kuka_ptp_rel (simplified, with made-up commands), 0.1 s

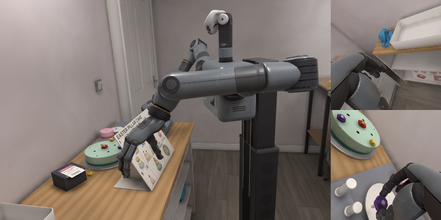R joints 35 122 -87 126 -14 -15 105, 421 -451 150, 8 -18 -98, 99 8 6, 10, tips 15 28 123, 25 65 125, 6 44 64, -13 42 57. L joints 101 127 -102 114 -98 57 -143, 463 462 326, 0 0 -100, -91 -42 0, 96, tips 17 13 122, 29 -106 123, 6 -107 125, -18 -107 121. Torso joints 752. Base. Camera 442 1119 671, -9 -95 -29, -99 11 -8

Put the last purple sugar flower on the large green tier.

R: PTP_REL {A1 -2.82, A2 -3.80, A3 6.12, A4 -1.62, A5 13.40, A6 0.07, A7 -15.08}
R: GRIP(0.0)
L: PTP_REL {A1 -0.02, A2 0.03, A3 -0.05, A4 -0.06, A5 0.05, A6 -0.08, A7 -0.09}
